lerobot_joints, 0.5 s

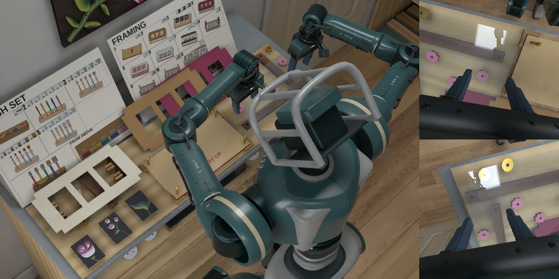R joints 58 81 -56 102 -88 90 -159, 403 -425 90, 1 12 -99, 1 99 12, 62. L joints 87 -14 -88 68 -94 86 -98, 405 -185 92, 0 -11 -99, 1 99 -11, 62. Torso joints 384. Base. Camera -326 691 1588, 39 -39 -83, -67 -74 3
{"right_j1.pos": 58.0, "right_j2.pos": 80.6, "right_j3.pos": -56.4, "right_j4.pos": 102.3, "right_j5.pos": -88.3, "right_j6.pos": 90.3, "right_j7.pos": -159.4, "right_grip.pos": 57, "left_j1.pos": 86.5, "left_j2.pos": -14.2, "left_j3.pos": -87.6, "left_j4.pos": 68.3, "left_j5.pos": -93.6, "left_j6.pos": 85.6, "left_j7.pos": -98.0, "left_grip.pos": 57, "t1.pos": 383.8, "forward.pos": 0.0, "left.pos": 0.0, "turn_left.pos": 0.0}

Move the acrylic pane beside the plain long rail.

{"right_j1.pos": 58.1, "right_j2.pos": 80.4, "right_j3.pos": -56.3, "right_j4.pos": 102.4, "right_j5.pos": -87.6, "right_j6.pos": 90.2, "right_j7.pos": -159.3, "right_grip.pos": 56, "left_j1.pos": 86.5, "left_j2.pos": -14.2, "left_j3.pos": -87.4, "left_j4.pos": 68.6, "left_j5.pos": -93.7, "left_j6.pos": 85.0, "left_j7.pos": -97.9, "left_grip.pos": 56, "t1.pos": 383.9, "forward.pos": 0.0, "left.pos": -2.6, "turn_left.pos": 0.0}
